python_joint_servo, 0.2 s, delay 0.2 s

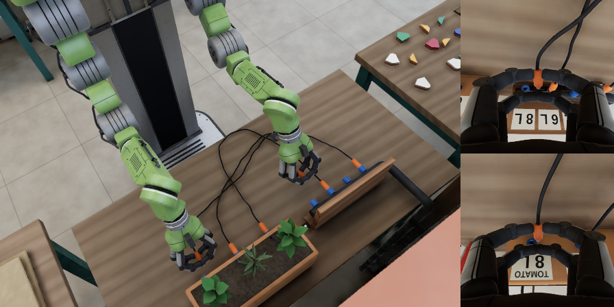R joints 1 0 29 83 31 -101 -59, 610 -208 754, 47 -1 -88, 1 100 0, 8, tips 18 -10 130, 18 14 130, -18 5 129, -18 -5 130. L joints -7 -18 59 66 145 97 71, 585 161 766, 46 4 -89, -7 100 0, 7, tips 19 12 130, 18 -11 130, -18 -5 129, -18 5 129. Torso joints 606. Base. Camera 883 -239 1703, -45 25 -86, 56 82 -5
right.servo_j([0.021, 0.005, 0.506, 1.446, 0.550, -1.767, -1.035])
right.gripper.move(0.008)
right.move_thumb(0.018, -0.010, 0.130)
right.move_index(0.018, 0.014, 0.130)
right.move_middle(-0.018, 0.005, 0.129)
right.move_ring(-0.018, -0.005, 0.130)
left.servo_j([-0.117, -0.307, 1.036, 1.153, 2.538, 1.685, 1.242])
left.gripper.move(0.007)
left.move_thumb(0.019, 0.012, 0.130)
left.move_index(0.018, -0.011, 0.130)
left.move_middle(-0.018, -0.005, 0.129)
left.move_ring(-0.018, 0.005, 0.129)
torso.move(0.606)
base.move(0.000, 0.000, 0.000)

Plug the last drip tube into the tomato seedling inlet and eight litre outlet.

right.servo_j([0.024, 0.025, 0.499, 1.427, 0.550, -1.758, -1.049])
right.gripper.move(0.000)
right.move_thumb(0.018, -0.002, 0.124)
right.move_index(0.018, 0.000, 0.122)
right.move_middle(-0.018, -0.008, 0.120)
right.move_ring(-0.018, 0.009, 0.121)
left.servo_j([-0.119, -0.176, 0.959, 1.052, 2.610, 1.612, 1.210])
left.gripper.move(0.000)
left.move_thumb(0.018, -0.007, 0.115)
left.move_index(0.018, 0.018, 0.106)
left.move_middle(-0.018, 0.022, 0.106)
left.move_ring(-0.018, -0.021, 0.106)
